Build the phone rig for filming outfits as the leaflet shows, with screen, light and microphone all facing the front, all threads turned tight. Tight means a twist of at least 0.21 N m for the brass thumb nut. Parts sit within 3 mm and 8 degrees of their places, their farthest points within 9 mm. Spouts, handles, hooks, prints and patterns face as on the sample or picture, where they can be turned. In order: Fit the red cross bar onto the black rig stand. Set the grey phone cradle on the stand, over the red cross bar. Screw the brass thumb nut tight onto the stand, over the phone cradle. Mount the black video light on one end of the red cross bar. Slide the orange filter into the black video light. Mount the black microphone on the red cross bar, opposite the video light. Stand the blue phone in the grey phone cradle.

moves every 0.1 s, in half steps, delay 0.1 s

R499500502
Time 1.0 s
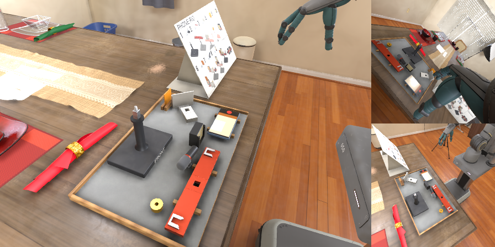C540 R569549380500600500405500532081t513490603i518589604m503590605e653498324

B505498500
B516493500
B531487500
B543482500
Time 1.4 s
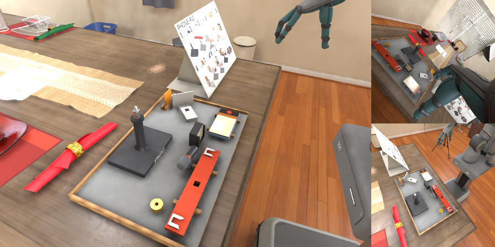C540 R564548385500600500405500532081t513490603i518589604m503590605e648497328

B549479500
B548479500
B541482501
B528488501
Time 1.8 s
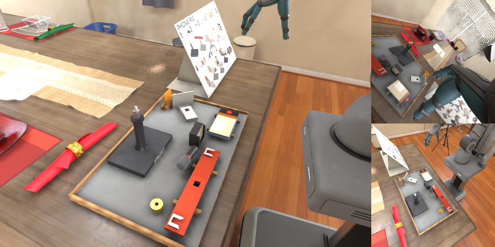C540 R547549400500600500405500532081t513490603i518589604m503590605e632498343

B513495500
hold
hold
hold
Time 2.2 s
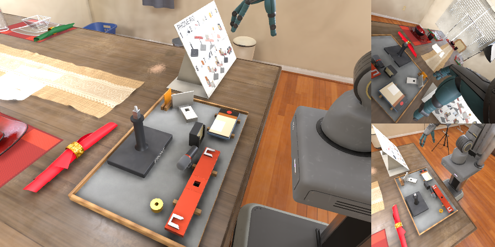C540 R545548401500600500405500532081t513490603i518589604m503590605e629498345

hold
hold
R496500499
R491502495501502496500
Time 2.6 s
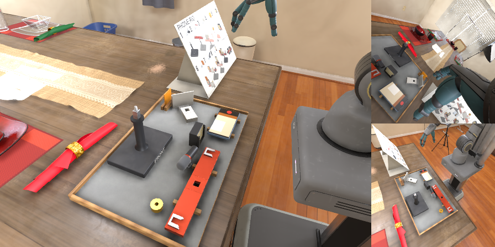C540 R545549401500600500405500532081t513490603i518589604m503590605e630498345

R479506488503506492500
R467510479507508488500
R454516468507512486500
R442522455511512483500
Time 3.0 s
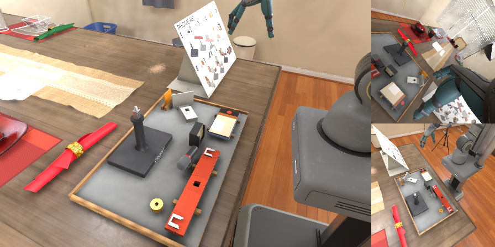C540 R541550399506600503407504535081t513490603i518589604m503590605e626496344

R431528443513514483500
R422534429514514486500
R415542413514512492500
R413548396511510498500
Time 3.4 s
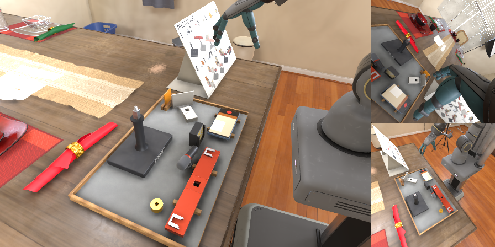C540 R529555388515598509410510543081t513490603i518589604m503590605e618494344

R414552381508506503500
R421554367504502508500
R429552357498498512500
R442548351492496516500
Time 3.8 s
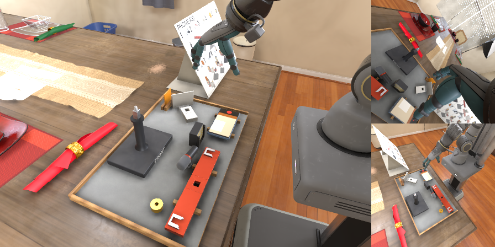C540 R516563368513598513411506546081t513490603i518589604m503590605e609493345

R454540353487494517500e463498508
R465532362483494517500e468498505
R477524377482494515500e475498506
R487518397483494511500e480498508
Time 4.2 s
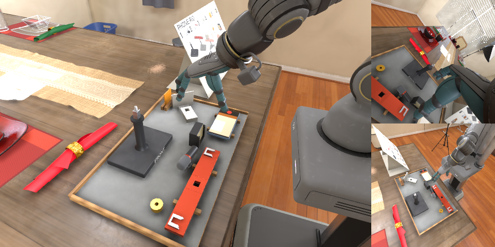C540 R509569345504600506410501543081t513490603i518589604m503590605e603492346

R491510424486494508500
R496506454
R497502478495498502500
hold
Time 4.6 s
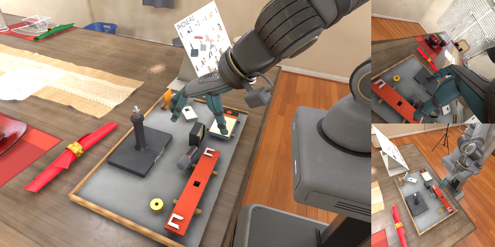C540 R508571334500600501409500540081t513490603i518589604m503590605e601492347

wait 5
R499500504
hold
hold
R501498504
hold
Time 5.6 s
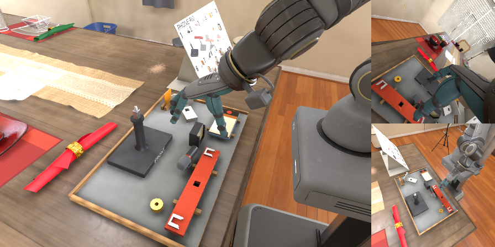C540 R508571334500600500409500540081t513490603i518589604m503590605e601492347

hold
hold
R499518502t500504501i500496501m500496500
R499540502t500510501i500490501m500490500
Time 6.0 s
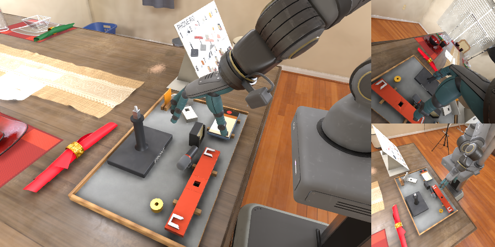C540 R508571335500600500409500541081t513490603i518589604m503590605e601492347

R499570504t500504501i500496501m500499500e428502580
R497592503t500501500m500499500
R498614499497500501500t500504500i500497500m500496500
R496632499t500505500i500496500m500495500
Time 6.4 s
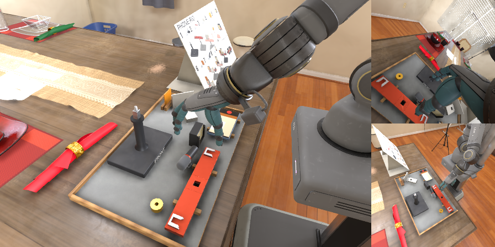C540 R508582335501600500409501541076t513495605i518584606m503585605e588493361

R499638497m500495500
R501634498t500506501i500498500e382564531
R500610500t500518500i500489501m500493500
R500580500t500499500i500501500m500499500
